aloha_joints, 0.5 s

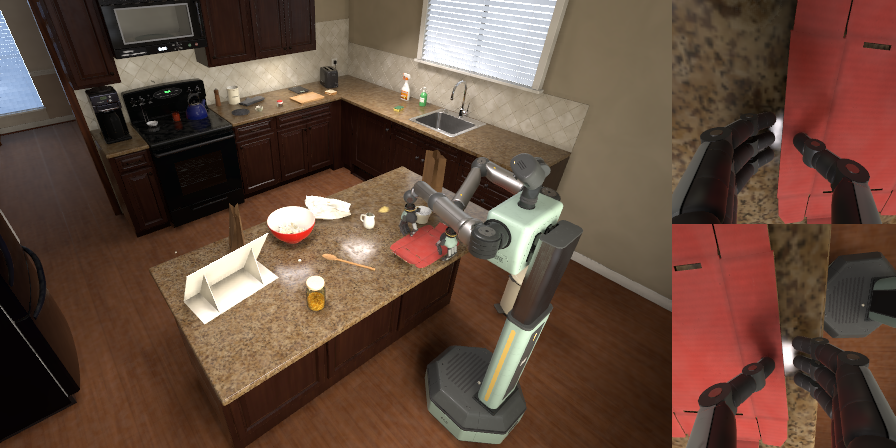R joints 98 7 -116 117 -67 -10 18, 387 -6 936, 11 0 -99, -99 -1 -11, 19, tips 0 -19 145, 23 18 146, 0 18 147, -23 17 146. L joints 89 -18 -135 28 -69 42 142, 637 -9 936, -10 0 -100, -100 0 10, 19, tips 0 19 145, 23 -18 147, 0 -18 146, -23 -17 147. Torso joints 820. Base. Camera -490 1450 2303, 63 -51 -59, -63 -78 0
[1.554, -0.308, -2.349, 0.486, -1.202, 0.732, 2.481, 0.15, 0.000, 0.019, 0.145, 0.023, -0.018, 0.147, 0.000, -0.018, 0.146, -0.023, -0.017, 0.147, 1.705, 0.121, -2.016, 2.048, -1.164, -0.175, 0.308, 0.15, 0.000, -0.019, 0.145, 0.023, 0.018, 0.146, 0.000, 0.018, 0.147, -0.023, 0.017, 0.146, 0.820, 0.000, 0.000, 0.000]

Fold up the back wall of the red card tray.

[1.564, -0.247, -2.214, 0.590, -1.239, 0.592, 2.486, 0.16, 0.000, 0.019, 0.145, 0.023, -0.017, 0.146, 0.000, -0.017, 0.146, -0.023, -0.017, 0.146, 1.702, 0.128, -2.021, 2.014, -1.153, -0.166, 0.260, 0.15, 0.000, -0.020, 0.145, 0.023, 0.018, 0.146, 0.000, 0.017, 0.146, -0.023, 0.017, 0.146, 0.820, 0.000, 0.000, 0.000]
